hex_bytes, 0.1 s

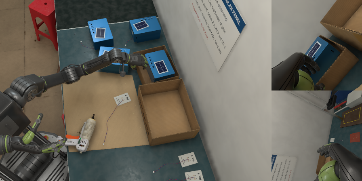R -256 849 324, 69 -10 72, 69 41 -60, 96, tips 15 -12 123, 21 106 124, 4 106 126, -13 107 122, -28 103 103. L 79 1268 880, 17 96 23, -97 20 -11, 34, tips 16 -23 124, 21 -71 125, 4 -71 125, -13 -72 121, -28 -74 109. Camera 2083, 4 87 49, 100 -4 0

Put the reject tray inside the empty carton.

80080080080080080000080080080080080080080080080080080080080080080081B82688B800800800A5F800800800800800800800800800800800800800800800
